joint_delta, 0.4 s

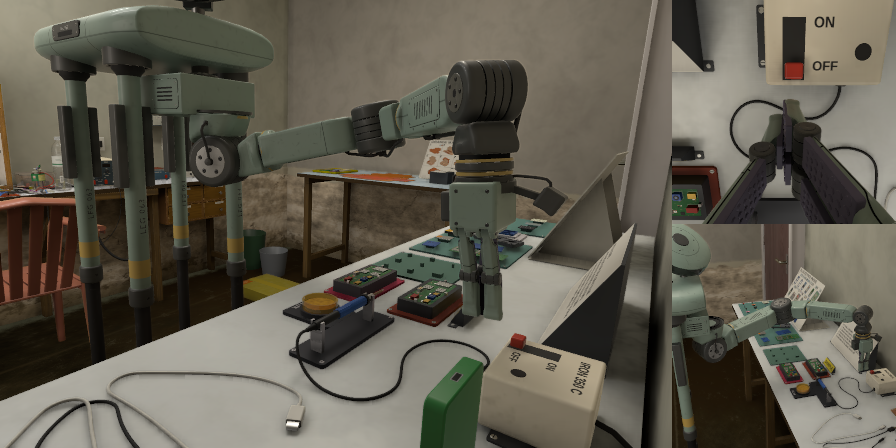R joints -21 103 90 67 82 91 -45, 861 -141 94, 10 0 -100, -2 -100 0, 0. Torso joints 608. Base. Camera 999 -647 289, -57 80 -21, 81 58 3

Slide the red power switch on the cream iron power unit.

R508489509486509489507500
